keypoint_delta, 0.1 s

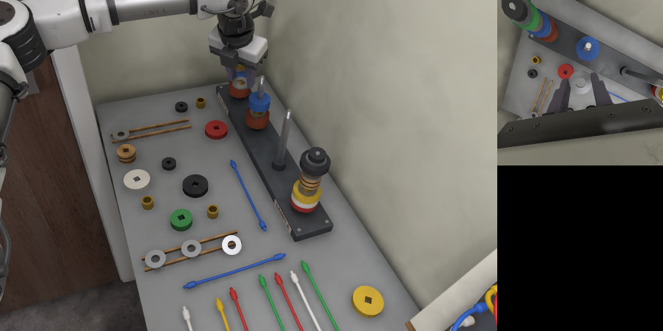R 28 556 761, 13 96 23, 87 0 -50, 36. Base. Camera 1555, 6 74 67, 100 -8 0

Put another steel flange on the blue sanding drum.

R523492505510500495493500504 B500500500
